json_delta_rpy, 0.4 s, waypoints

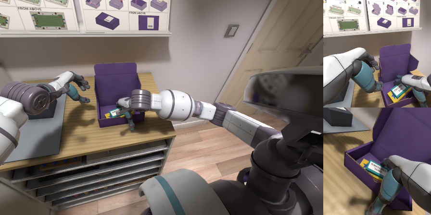R 634 177 899, -5 3 -100, 98 19 -4, 119, tips 21 -27 144, 30 143 146, 6 144 147. L 655 340 1097, 18 -52 -83, -97 2 -23, 46, tips 22 -24 153, 30 -90 154, 6 -91 155. Base. Camera 80 272 1630, 59 -32 -74, -33 -93 14

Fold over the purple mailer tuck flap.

{"right": {"position": {"x": 0.9, "y": -0.6, "z": -11.9}, "rotation": {"roll": -0.2, "pitch": 4.0, "yaw": 0.4}, "thumb": {"thumb_x": -0.1, "thumb_y": -0.1, "thumb_z": -0.1}, "index": {"index_x": -0.1, "index_y": -0.3, "index_z": 0.0}, "middle": {"middle_x": 2.0, "middle_y": 3.0, "middle_z": 0.0}}, "left": {"position": {"x": 22.4, "y": -24.5, "z": 44.0}, "rotation": {"roll": 8.0, "pitch": -3.6, "yaw": 1.0}, "grip": 0.19, "thumb": {"thumb_x": 0.0, "thumb_y": -13.5, "thumb_z": 0.1}, "index": {"index_x": 0.0, "index_y": 10.7, "index_z": 0.1}, "middle": {"middle_x": 0.0, "middle_y": 11.4, "middle_z": 0.1}}, "base": {"forward": -0.2, "left": 0.5, "turn_left": 0.0}}
